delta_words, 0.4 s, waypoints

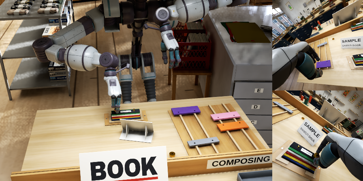R -117 940 1440, 0 100 -1, 11 -1 -99, 9, tips 22 37 153, 23 79 154, 9 55 79. L 163 753 1585, 0 100 -1, -49 0 87, 38, tips 21 -29 153, 30 -87 155, 6 -87 155. Base. Camera 1022, -1 50 86, 100 2 0

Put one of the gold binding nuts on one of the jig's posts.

R down 3 close 2t500496500i500503500m500500503 L right 0 open 1t500500500i500500500 B500501500
